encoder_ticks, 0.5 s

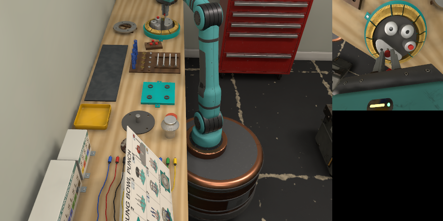R joints 51 7 88 0 85 61, 487 -519 133, 0 1 -100, 93 -37 0, 16. Camera -95 1352 1061, 22 -71 -67, -95 -30 1
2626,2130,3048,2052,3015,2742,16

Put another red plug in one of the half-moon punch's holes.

2663,2166,3034,2048,2991,2704,0
